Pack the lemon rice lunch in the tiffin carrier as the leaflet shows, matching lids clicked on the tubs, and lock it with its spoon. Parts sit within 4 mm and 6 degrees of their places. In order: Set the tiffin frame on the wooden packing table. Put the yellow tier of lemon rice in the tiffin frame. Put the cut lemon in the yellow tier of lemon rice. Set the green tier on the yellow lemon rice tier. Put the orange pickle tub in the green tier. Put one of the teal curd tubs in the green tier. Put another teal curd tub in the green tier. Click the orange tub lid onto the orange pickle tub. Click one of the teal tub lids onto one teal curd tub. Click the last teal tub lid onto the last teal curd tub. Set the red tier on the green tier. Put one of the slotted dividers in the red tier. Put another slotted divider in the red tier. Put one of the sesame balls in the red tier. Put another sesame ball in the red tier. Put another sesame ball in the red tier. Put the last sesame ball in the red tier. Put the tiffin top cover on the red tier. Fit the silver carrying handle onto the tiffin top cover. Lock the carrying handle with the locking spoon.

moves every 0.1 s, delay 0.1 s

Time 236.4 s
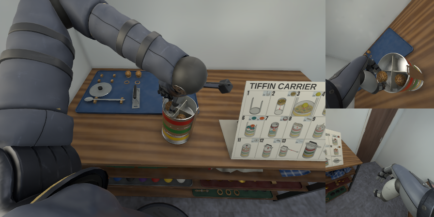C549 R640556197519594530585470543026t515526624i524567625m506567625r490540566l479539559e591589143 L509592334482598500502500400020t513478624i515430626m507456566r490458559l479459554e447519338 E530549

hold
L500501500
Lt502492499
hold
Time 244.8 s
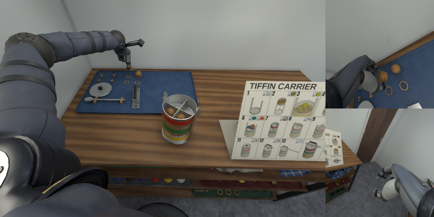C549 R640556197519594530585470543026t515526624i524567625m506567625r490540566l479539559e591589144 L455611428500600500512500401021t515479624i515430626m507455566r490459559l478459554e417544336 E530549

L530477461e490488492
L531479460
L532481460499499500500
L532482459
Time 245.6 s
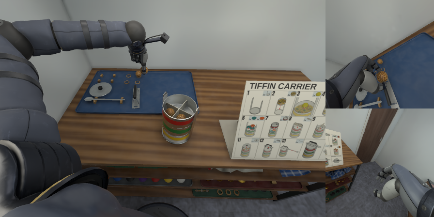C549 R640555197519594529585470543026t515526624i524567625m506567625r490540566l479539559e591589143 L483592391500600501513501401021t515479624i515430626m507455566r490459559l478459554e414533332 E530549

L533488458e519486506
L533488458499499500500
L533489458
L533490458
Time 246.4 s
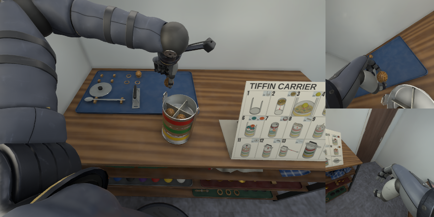C549 R640556197519594529585470543026t515526624i524567625m506567625r490540566l479539559e591589144 L511583355500600500514500401021t515479624i515430626m507455566r490459559l478459554e437520337 E530549

L530499461
L526502466
L519505475
L512508485
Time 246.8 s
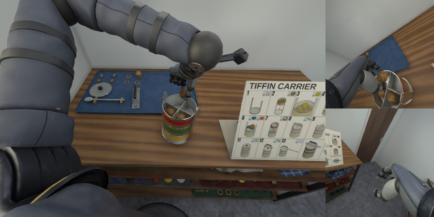C549 R640556197519594530585470543026t515526624i524567625m506567625r490540566l479539559e591589144 L523583339500600500515500401021t515479624i515430626m507455566r490459559l478459554e453517337 E530549

L505506493e510498499
hold
hold
L500500500
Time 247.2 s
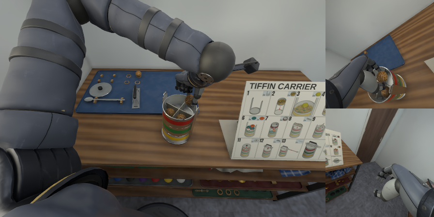C549 R640556197519594530585470543026t515526624i524567625m506567625r490540566l479539559e591589143 L525585336500600500515500401021t515479624i515430626m507455566r490459559l478459554e455516337 E530549

hold
hold
hold
L499505501
L499511502
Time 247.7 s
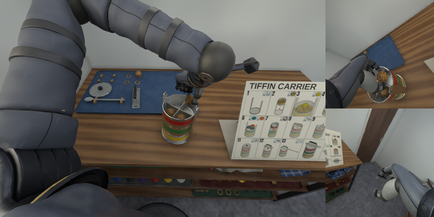C549 R640556197519594530585470543026t515526624i524567625m506567625r490540566l479539559e591589144 L526585336500600499515499401021t515479624i515430626m507455566r490459559l478459554e456516337 E530549

L500515502
L500516501
L500515500
L500511500501500500500
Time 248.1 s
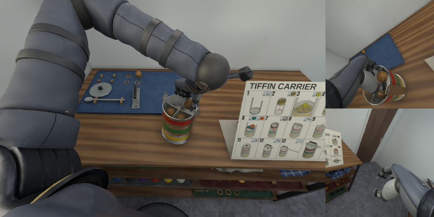C549 R640556197519594530585470543026t515526624i524567625m506567625r490540566l479539559e591589143 L525592337500600499515499401021t515479624i515430626m507455566r490459559l478459554e457519339 E530549

hold
L500502500
L500500500
hold
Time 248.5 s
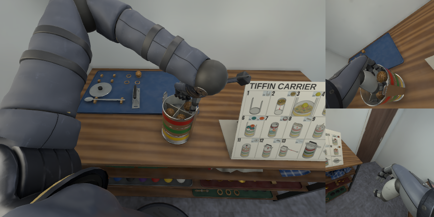C549 R640556197519594530585470543026t515526624i524567625m506567625r490540566l479539559e591589144 L525594337500600500515500401021t515479624i515430626m507455566r490459559l478459554e458521339 E530549

Lt500496499i501505499
Lt500499500i500502500
Lt500501500i500499500
Lt500502500i500497500
Lt500503500i500496500
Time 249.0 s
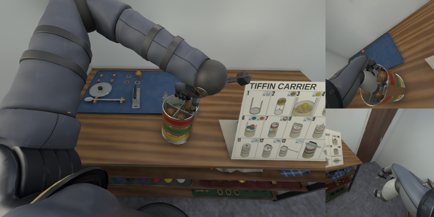C549 R640556197519594530585470543026t515526624i524567625m506567625r490540566l479539559e591589144 L525594337500600500515500401023t515480624i515429626m507455566r490459559l478459554e458521339 E530549

hold
Lt500499500i500497500m500501503r500500502l500501502
Li500499500m500501505r500501505l500501504
Lm499500506
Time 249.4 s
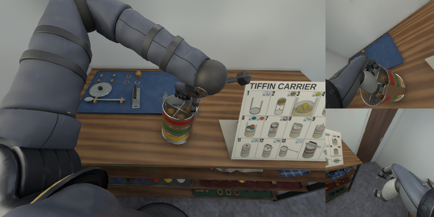C549 R640556197519594530585470543026t515526624i524567625m506567625r490540566l479539559e591589144 L525594337500600500515500401026t515482624i515426626m507456568r490459560l478460555e458521339 E530549

Lm499500505r500501504l501501504
Lr500500502l500500502
Li500501499r500500502l500500501
Ll500500501
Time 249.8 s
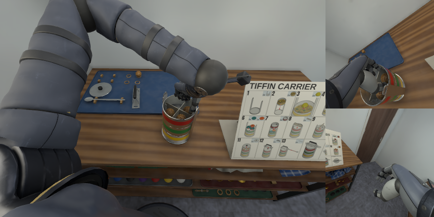C549 R640556197519594530585470543026t515526624i524567625m506567625r490540566l479539559e591589144 L525594337500600500515500401024t515481624i515425626m506457574r490460565l478461559e458521339 E530549

L500499500
L500493500
L499485501
L495478508
L489475517500501500500
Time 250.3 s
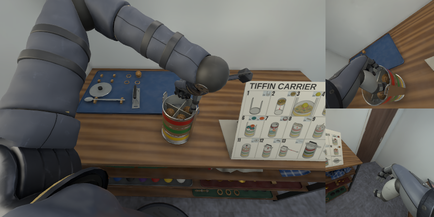C549 R640556197518594530585470543026t515526624i524567625m506567625r490540566l479539559e591589144 L525590338500600500515500401024t515481624i515426625m506456574r490460566l478461560e455519338 E530549

L481482529500503500500e465497496
L475493539500503500500e459506498
L472503545500504500500e458513499
L471510546500504500500e461517498
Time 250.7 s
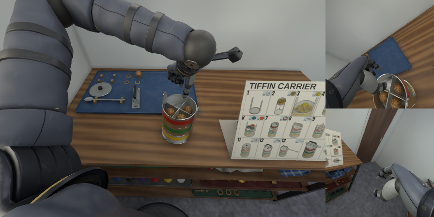C549 R640555197518594530585470543026t515526624i524567625m506567625r490540566l479539559e591589144 L517583351500600500511500401024t515481624i515426625m506456574r490460566l478461560e439520337 E530549

L472514545500504500500e465518497
L473516544500504500500e469519497
L473517543501504500500e473518497
L473518543501503500500e475517496
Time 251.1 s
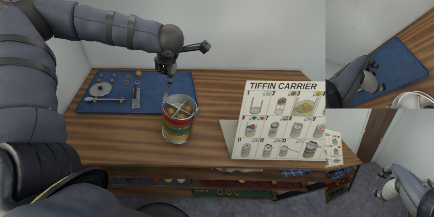C549 R640555197518594530585470543026t515526624i524567625m506567625r490540566l479539559e591589144 L506588368500600499505499400024t515481624i515426625m506456574r490460566l478461560e428526336 E530549

L473519543501503499500e480517496
L473520543501504500500e484517497
L473519543500504500500e488515498
L473519543500503500500e492513499
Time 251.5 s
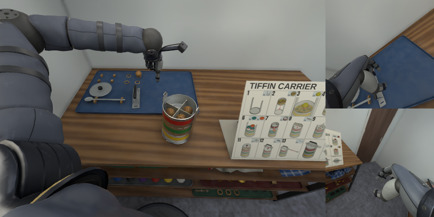C549 R640555197519594530585470543026t515526624i524567625m506567625r490540566l479539559e591589144 L495597387500600500500500400024t515481624i515426625m506456574r490460566l478461560e419534335 E530549

L474520543501503499500e495511500
L474520543501504499500e498510501
L474519543501504500500
L474519543501503500500
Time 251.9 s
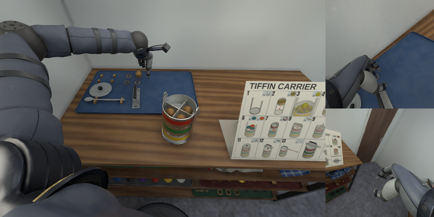C549 R640556197519594530585470543026t515526624i524567625m506567625r490540566l479539559e591589144 L483605405500600499494499400024t515481624i515426625m506456574r490460566l478461560e417539335 E530549

L474518543500503500500
L474518543500504500500
L477515540501504499500
L480512536501503499500
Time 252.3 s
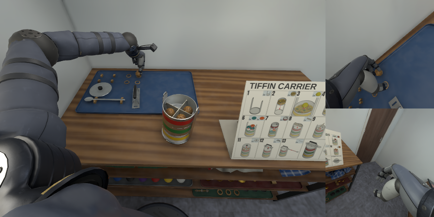C549 R640555197519594530585470543026t515526624i524567625m506567625r490540566l479539559e591589144 L470614426499600499488499401024t515481624i515426625m506456574r490460566l478461560e423546339 E530549

L485508528
L490506519501501500500
L495502509501501500500
L499500503
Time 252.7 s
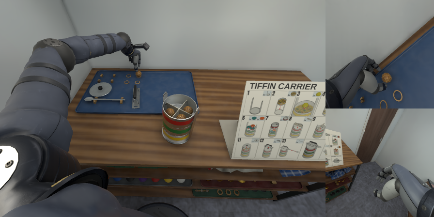C549 R640555197519594530585470543026t515526624i524567625m506567625r490540566l479539559e591589143 L464618436500600500486500401024t515481624i515426625m506456574r490460566l478461560e428551341 E530549

hold
hold
hold
L500507500t500504500i500496500e503500501
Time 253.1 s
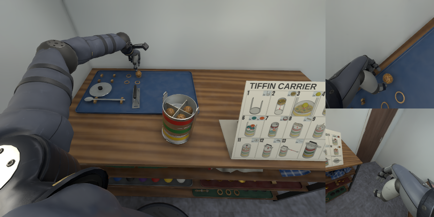C549 R640555197519594530585470543026t515526624i524567625m506567625r490540566l479539559e591589144 L463618437500600500485500401024t515481624i515426625m506456574r490460566l478461560e428551341 E530549

L500514500
L500518500
L500519500
L500515500
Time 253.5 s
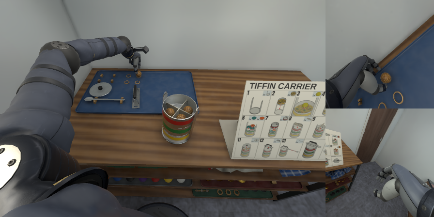C549 R640555197519594530585470543026t515526624i524567625m506567625r490540566l479539559e591589144 L463624437500600500485500401030t515484624i515422625m506456574r490460566l478461560e430554342 E530549

L500511500
L500506500
hold
hold
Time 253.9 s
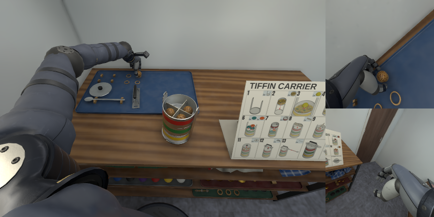C549 R640555197519594530585470543026t515526624i524567625m506567625r490540566l479539559e591589144 L463628437500600500485500401030t515484624i515422625m506456574r490460566l478461560e431556342 E530549

hold
Lt500494500i500504500
hold
Lt500494500i500504500
Lt500496500i500504500
Lt500496500i500504500
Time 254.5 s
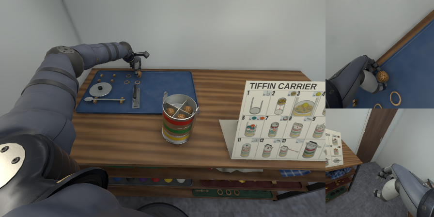C549 R640555197519594530585470543026t515526624i524567625m506567625r490540566l479539559e591589144 L463628437500600500485500401023t515479624i515426625m506456574r490460566l478461560e431556342 E530549

Lt500499500i500504500
Li500501500
Lt500494499i500505499m500500498r500500498l501500498
Lm500500497r500500497
Ll501500497
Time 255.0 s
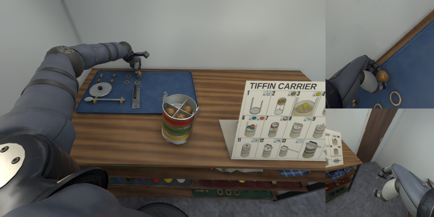C549 R640555197519594530585470543026t515526624i524567625m506567625r490540566l479539559e591589144 L463628437500600500485500401020t515478625i515428625m506457573r490460566l479461559e431556342 E530549

Lt501494499m500500497r500500497
Lm500500497r500500497l500500498
L500496500m500500497l500500498
L500489500
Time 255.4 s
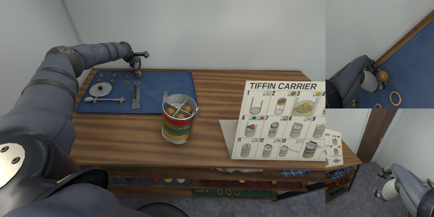C549 R640555197519594530585470543026t515526624i524567625m506567625r490540566l479539559e591589144 L463628437500600500485500401019t515477624i515428625m506456569r490460562l479461556e431556342 E530549

L502479496500502500500i501505500m500499498r500499498l500499498
L506470489500504500500
L510463481500506500500e479477492
L515461473499509500500e477475489
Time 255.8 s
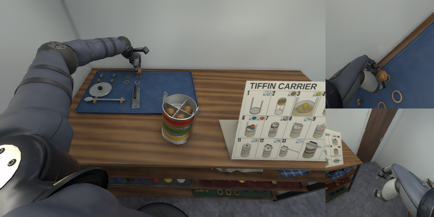C549 R640555197519594530585470543026t515526624i524567625m506567625r490540566l479539559e591589143 L464620435500600500483500402020t515476624i515428626m506456567r490459560l479460554e427551341 E530549

L519463467499511500500
L520466464500513500500
L521469461500514500500
L522472460499514500500
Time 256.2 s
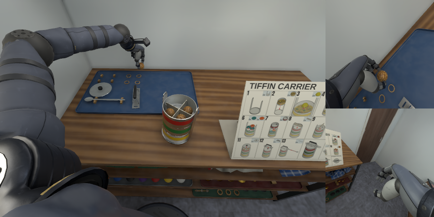C549 R640556197518594530585470543026t515526624i524567625m506567625r490540566l479539559e591589144 L472604422500600501468500405020t515476624i515428626m506455567r490459559l479460554e416543335 E530549

L524474459499515500500
L525475458499515499500e487493490
L524477457499515499500e489493491
L524479457499515500500
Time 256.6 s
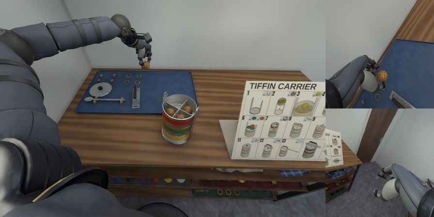C549 R640555197519594530585470543026t515526624i524567625m506567625r490540566l479539559e591589143 L483591402500600501446501416020t515476624i515428626m506455567r490459559l479460554e408539329 E530549

L525480456500516500500
L525481456499516500500
L525483455499516500500
L525485455499516500500e501493499
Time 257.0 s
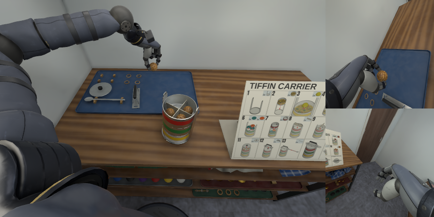C549 R640555197519594530585470543026t515526624i524567625m506567625r490540566l479539559e591589144 L492584386500600501430500428020t515476624i515428626m506455567r490459559l479460554e406538328 E530549

L525487455499516500500e502492500
L526489454499516500500e505492502
L526493454499516500500e507492503
L526496454500516499500
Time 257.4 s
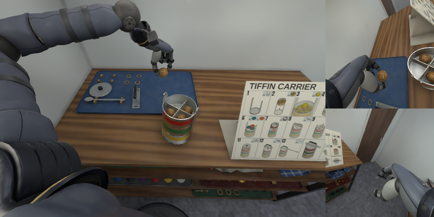C549 R640556197519594530585470543026t515526624i524567625m506567625r490540566l479539559e591590144 L503578366500600500415500447020t515476624i515428626m506455567r490459559l479460554e407536328 E530549

L525502457500516499500
L521511462499514500500
L515517472499510500500
L509518485
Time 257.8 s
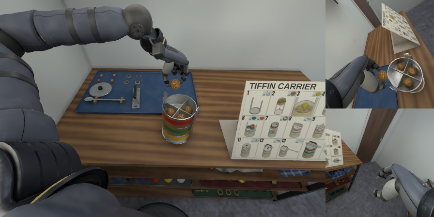C549 R640555197519594530585470543026t515526624i524567625m506567625r490540566l479539559e591589144 L513579348500600500405500467020t515476624i515428626m506455567r490459559l479460554e411533330 E530549

L504514494500502500500
L500507499t499495499i500506499r499499499
hold
hold
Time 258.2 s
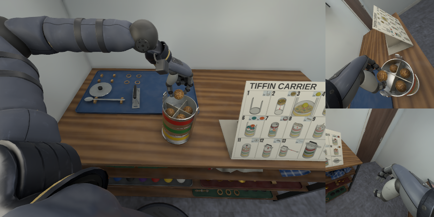C549 R640555197519594530585470543026t515526624i524567625m506567625r490540566l479539559e591589143 L516585344500600500404500472020t515476624i515428626m506455567r490459559l479460554e412535331 E530549

hold
hold
L500500500
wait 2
L500505500
L499510500
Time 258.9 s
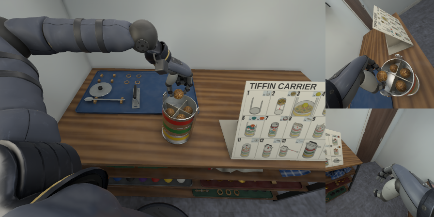C549 R640555197519594530585470543026t515526624i524567625m506567625r490540566l479539559e591589144 L515585344500600500404500472020t514476624i515428626m506455567r490458559l478460554e412535331 E530549

L499515500
L500517500
L500515500e500502501
L500510500500500499500
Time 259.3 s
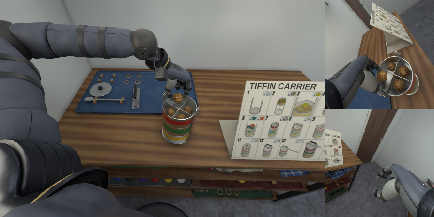C549 R640555197519594530585470543026t515526624i524567625m506567625r490540566l479539559e591589144 L515591344500600500404500472020t514476624i515428626m506455567r490458559l478460554e412537332 E530549

L500505500
hold
hold
hold
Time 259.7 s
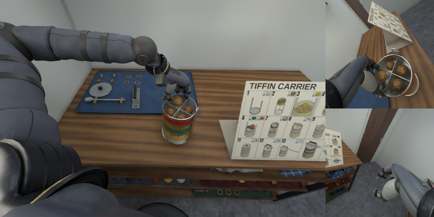C549 R640556197519594530585470543026t515526624i524567625m506567625r490540566l479539559e591589144 L515594344501600500404501472020t514477624i515428626m506455567r490458559l478460554e412538332 E530549

Lt501498500i501503500
Lt500501500i500501500
Lt500502500i500498500
Lt500502500i500497500
hold
Lt500502500i500499500m500501503r500500502l500500502
Li500501500m500501505r500502503l500500503
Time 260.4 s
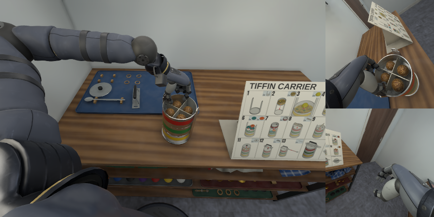C549 R640556197519594530585470543026t515526624i524567625m506567625r490540566l479539559e591589144 L515594344501600500404501472024t514479624i515425626m506455567r490458559l478460554e412538332 E530549

Lm500500505r501503504l500500503
Lm500500504r500502503
Lt501500500r500500502l500500502
Lm500500502r500500502
L500496500r500500502
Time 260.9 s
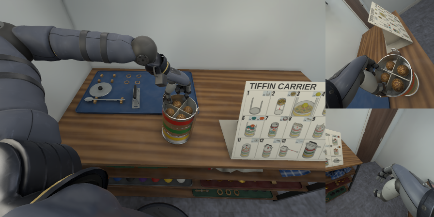C549 R640556197519594530585470543026t515526624i524567625m506567625r490540566l479539559e591589144 L515594344501600500404501472024t514480624i515426626m506456573r490461563l478460557e412538332 E530549

L500488500r500500502l501500501
L499479500500497500500m500500501r500499502l501501502
L498471501500492500500r500499501l501501501
L496470502500487501500
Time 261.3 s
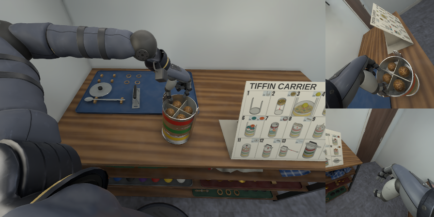C549 R640556197519594530585470543026t515526624i524567625m506567625r490540566l479539559e591589143 L515589344501600500405501470024t515480624i515426626m506456574r490461565l479460559e412536331 E530549

L495475502500484501500e500486496
L495483503500482500500e500487496
L495491503500481500500
L495499503500482500500
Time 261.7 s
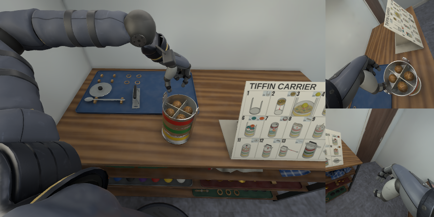C549 R640556197519594530585470543026t515526624i524567625m506567625r490540566l479539559e591590144 L513578345500600500416501446024t515480624i515426626m506457574r490460566l479461559e411530330 E530549

L495505503500483500500
L496511502500487500500
L498516501500492500500
L499515501500496501500
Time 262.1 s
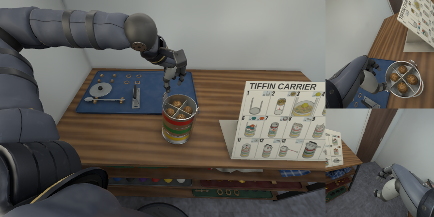C549 R640556197519594530585470543026t515526624i524567625m506567625r490540566l479539559e591590144 L511580346501600500428501430024t515480624i515426626m506457574r490460566l479461559e412530330 E530549

hold
L500502500
hold
hold
hold
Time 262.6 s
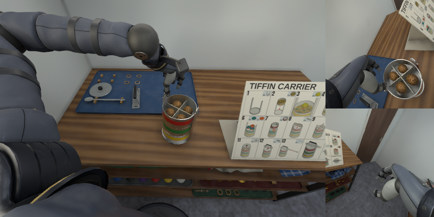C549 R640556197519594530585470543026t515526624i524567625m506567625r490540566l479539559e591590144 L511584346500600500431500428024t515480624i515426626m506457574r490460566l479461559e413531331 E530549

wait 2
L500493501500499500500
L499487503500498500500
L495487513500495500500
L489491524500491500500e495498496
